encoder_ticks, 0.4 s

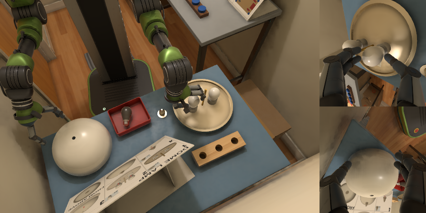R joints 0 -5 107 -12 -61 -143, 521 -213 82, 13 20 -97, -86 51 -1, 99, tips 0 -59 146, 12 58 147, -12 58 147. L joints 7 12 89 5 -101 91, 529 343 86, -7 57 -82, 9 -81 -58, 53, tips 0 36 145, 12 -34 146, -12 -34 146. Torso joints 659. Base. Camera 933 168 868, -46 5 -89, 20 98 -5
2048,1995,3264,1917,1351,423,99,0,-59,146,12,58,147,-12,58,147,2123,2187,3057,2105,899,3086,53,0,36,145,12,-34,146,-12,-34,146,659,0,0,2048

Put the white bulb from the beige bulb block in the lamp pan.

2048,1994,3265,1917,1351,423,99,0,-59,146,12,58,147,-12,58,147,2165,2298,2899,2084,996,3679,53,0,36,145,12,-34,146,-12,-34,146,659,0,0,2048
